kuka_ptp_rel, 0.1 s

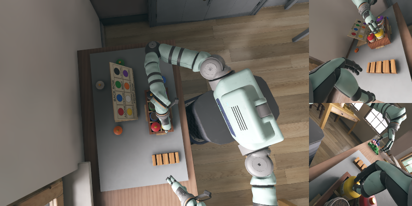R joints 68 61 -40 132 109 -78 25, 402 -68 111, -2 6 -100, 20 98 5, 5, tips 13 29 104, 18 46 106, 3 48 105. L joints 86 92 -58 124 125 -63 9, 469 202 164, 0 0 -100, -50 87 0, 59, tips 13 -3 105, 18 -75 105, 3 -75 105. Torso joints 139. Base. Camera 469 -70 1105, -5 -13 -99, -93 38 0

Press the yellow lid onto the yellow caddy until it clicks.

R: PTP_REL {A1 0.06, A2 0.23, A3 0.16, A4 0.10, A5 0.29, A6 -0.01, A7 -0.03}
R: GRIP(7.7)
R: SET_index({index_x -0.5, index_y 1.0, index_z 0.3})
R: SET_middle({middle_x -0.1, middle_y 1.0, middle_z 0.1})
L: PTP_REL {A1 -0.01, A2 0.06, A3 0.01, A4 0.10, A5 -0.03, A6 0.04, A7 0.04}
